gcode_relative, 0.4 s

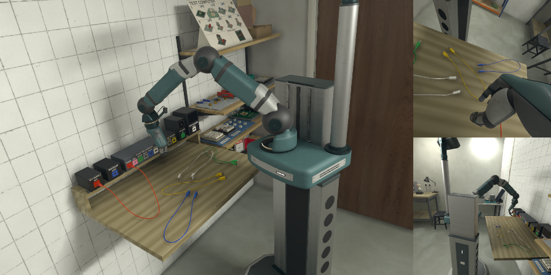R 341 -469 991, -14 -51 -85, 8 85 -53, 17, tips 15 25 125, 15 69 125, 6 44 74. Base. Camera 818 728 1589, -48 -78 -40, -82 56 -11

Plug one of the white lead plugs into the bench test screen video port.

G91 G1 X-32.2 Y0.2 Z-38.0 A12.2 B2.1 C11.6 S16.9
